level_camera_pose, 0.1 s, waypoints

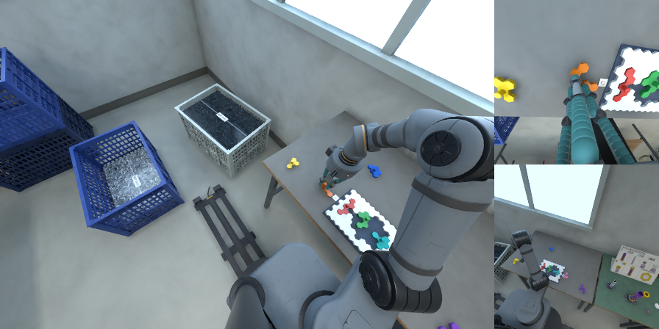R 332 673 303, 1 100 -1, 100 -1 -7, 22. Base. Camera 1504, 0 86 51, 100 0 0
R583668326501600499600499493022 B500500500

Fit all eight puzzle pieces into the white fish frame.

R583669326500600500600499491022
